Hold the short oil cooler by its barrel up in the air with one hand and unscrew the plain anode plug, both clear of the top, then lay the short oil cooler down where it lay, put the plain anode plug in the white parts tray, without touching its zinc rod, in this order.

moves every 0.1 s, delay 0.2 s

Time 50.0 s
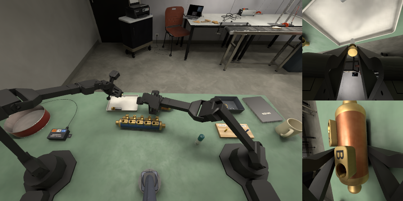C549 R512667380544580540487550414054 L446647390532579553415500552017

hold
hold
hold
R497487502502500502512
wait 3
R497484502502500503500 L503479502
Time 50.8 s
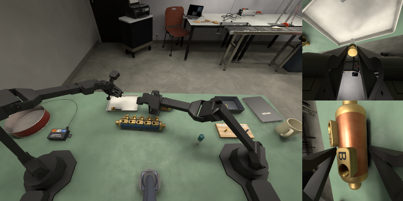C549 R512667380544580540487549414066 L446647390532579553415500552017

R495477499503500503500 L507485503504500498500
R494468496503500504500 L513491504
R492458491 L519496506505501497500
R491448487 L523500508506501497500
R491437483 L526504508506500497500
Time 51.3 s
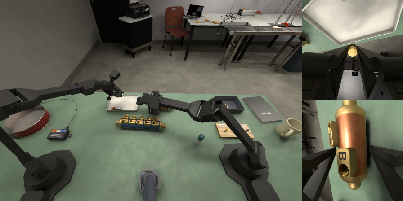C549 R512666379545580539488549414066 L448646390533578554414500552017

R493431479 L526505507506500497500
R500431475 L523506506
R507432470503500505500 L517508504
R517434467 L509511500503501499500
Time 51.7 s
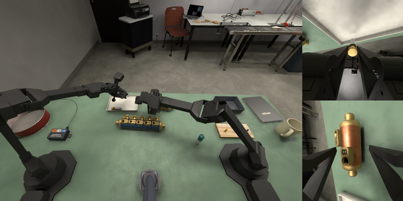C549 R511657374546580540488550414066 L454650392533575557414500551017

R520438469 L503510497
R519446475 L499505494503501499500
R515456482 L498501492503501498500
R509467489 L498503492502501498500
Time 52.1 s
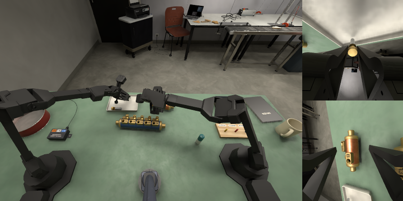C549 R516642364545580540488550414066 L456655391534574558414499551017

L499506492
L498511492501501499500
L497516492500501501500
L497518493
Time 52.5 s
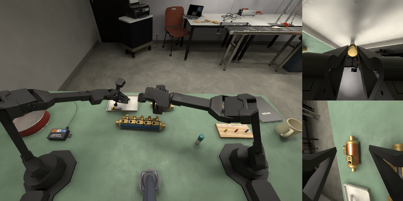C549 R518639362545580540488550414066 L455659389534573559414500551017

L497518494
L498515495
L499510496
L500506498500501500500
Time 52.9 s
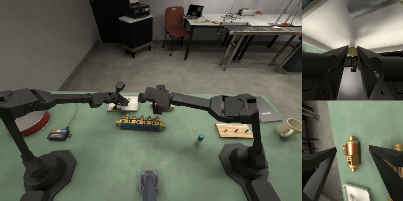C549 R518639362545580540488550414066 L454664387534574559414499551017

hold
hold
L500502499
hold
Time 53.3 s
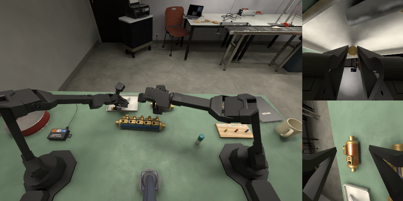C549 R518639362545580540488550414066 L454665387534574559414499551017

hold
L500504499
L500506498
L500508498
R501479498 L500509498
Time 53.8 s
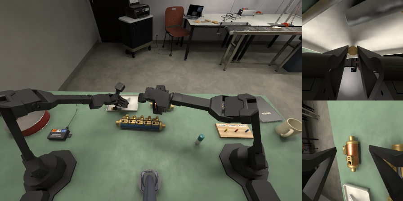C549 R518639362545580540488550414066 L454665387534573559414499551017

L500508498
hold
hold
hold
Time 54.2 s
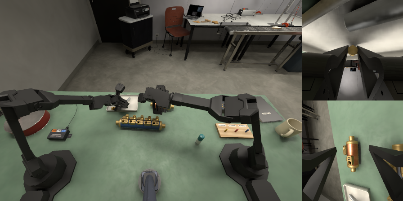C549 R518639362545580540488550414066 L454667387534573559414499551017

L502495499501500499500
L504489500502500498513
L505488500
hold
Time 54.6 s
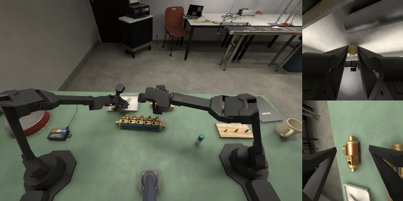C549 R518639362545580540488550414066 L454668387534573559414499551017

hold
L503487502
L500482502
L497476502503499499500
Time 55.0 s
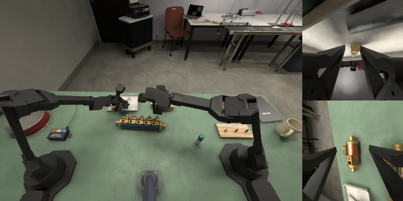C549 R518639362545580540488550414066 L454668386534573559414499551030

L496468502
L496459500
L497451496
L498445492503500496500
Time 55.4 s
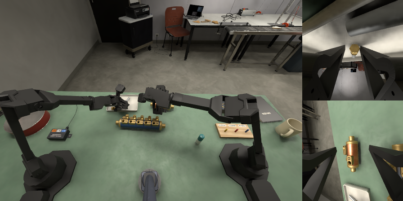C549 R518639362545580540488550414066 L453666386533574558414498552030

L497439488
L496433485
L496429485
L496428487504499495500
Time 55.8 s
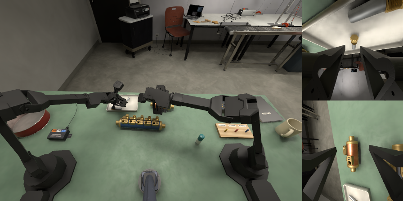C549 R518639362545580540488550414066 L452655383533574558415497552030

L497437490
L498446494504500495500
L500458497
hold
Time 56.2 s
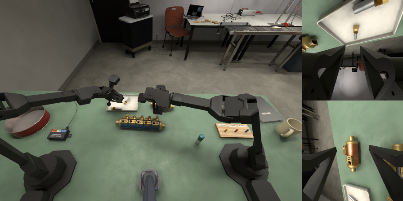C549 R518639362545580540488550414066 L450641379534574558414498551030

hold
hold
hold
hold
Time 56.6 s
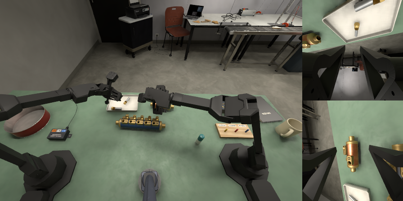C549 R518639362545580540488550414066 L450638378534574558414499552030

hold
hold
hold
hold
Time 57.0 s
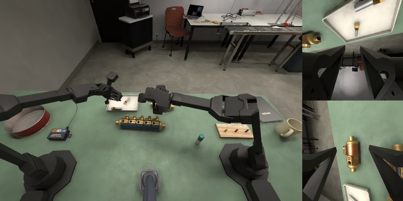C549 R518639361545580540488550414066 L450638378534574558414499552030

hold
hold
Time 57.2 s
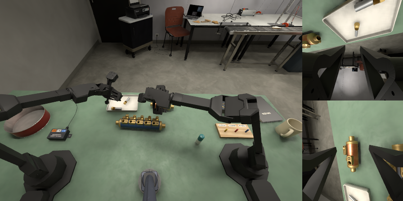C549 R518639361545580540488550414066 L450638378534574558414499552030

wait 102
L501481501
hold
hold
hold
hold
hold
hold
hold
hold
hold
hold
hold
hold
hold
hold
hold
hold
hold
hold
hold
hold
hold
hold
hold
hold
hold
hold
hold
hold
hold
hold
hold
hold
hold
hold
hold
hold
hold
hold
hold
done
